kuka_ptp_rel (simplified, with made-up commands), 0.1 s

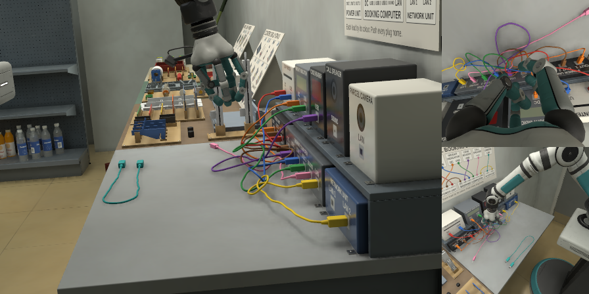R joints -31 38 94 -12 38 16, 612 294 165, 23 -1 -97, 89 40 20, 40, tips 0 28 100, 21 -7 147, 16 23 147, -16 23 147, -21 -7 147. Torso joints 710. Base. Camera 547 -1089 379, 3 97 -23, 100 -5 -7

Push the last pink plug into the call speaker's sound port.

PTP_REL {A1 0.28, A2 -0.29, A3 0.82, A4 1.58, A5 0.09, A6 7.13}
GRIP(39.9)
